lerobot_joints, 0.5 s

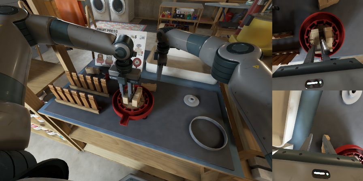R joints 94 -5 -103 43 -78 83 -54, 752 55 100, 1 0 -100, -98 -19 0, 46. L joints 107 42 -107 124 97 -78 -100, 496 183 134, 0 0 -100, 0 -100 0, 25. Torso joints 656. Base. Head 17 46. Camera 134 25 582, 66 20 -72, 29 -96 0
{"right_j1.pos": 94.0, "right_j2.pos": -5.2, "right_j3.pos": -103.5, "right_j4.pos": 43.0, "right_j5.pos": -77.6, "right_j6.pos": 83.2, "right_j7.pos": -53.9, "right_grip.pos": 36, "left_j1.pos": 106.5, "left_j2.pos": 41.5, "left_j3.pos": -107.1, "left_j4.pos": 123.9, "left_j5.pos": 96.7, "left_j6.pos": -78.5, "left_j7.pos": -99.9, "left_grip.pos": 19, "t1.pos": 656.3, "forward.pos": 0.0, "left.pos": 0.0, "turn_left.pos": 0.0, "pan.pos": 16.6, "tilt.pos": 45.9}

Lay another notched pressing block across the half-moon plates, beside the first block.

{"right_j1.pos": 94.0, "right_j2.pos": -5.2, "right_j3.pos": -103.5, "right_j4.pos": 42.9, "right_j5.pos": -77.6, "right_j6.pos": 83.2, "right_j7.pos": -54.0, "right_grip.pos": 36, "left_j1.pos": 106.0, "left_j2.pos": 41.6, "left_j3.pos": -107.2, "left_j4.pos": 123.8, "left_j5.pos": 96.2, "left_j6.pos": -78.2, "left_j7.pos": -100.0, "left_grip.pos": 27, "t1.pos": 656.3, "forward.pos": 0.0, "left.pos": 0.1, "turn_left.pos": 0.0, "pan.pos": 16.6, "tilt.pos": 45.9}
